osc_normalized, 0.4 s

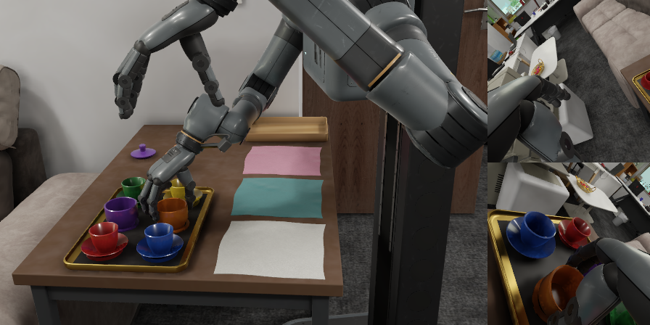R 461 86 48, 2 -3 -100, 91 42 1, 65, tips 17 5 124, 27 86 125, 6 87 124, -14 42 56. L 416 442 389, 0 0 -100, -100 0 0, 96, tips 17 13 122, 29 -106 123, 6 -107 125, -18 -107 121. Base. Camera 377 1150 584, -7 -92 -38, -99 9 -4

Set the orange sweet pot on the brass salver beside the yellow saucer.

[0.000, 0.000, 0.000, 0.000, 0.000, 0.000, -0.45, -0.004, -0.067, -0.001, 0.000, 0.047, 0.000, 0.000, 0.047, 0.001, 0.000, 0.000, 0.000, 0.000, 0.000, 0.000, 0.000, 0.000, 0.000, -1.00, 0.000, 0.000, 0.000, 0.000, 0.000, 0.000, 0.000, 0.000, 0.000, 0.000, 0.000, 0.000, 0.000, 0.000, 0.000]
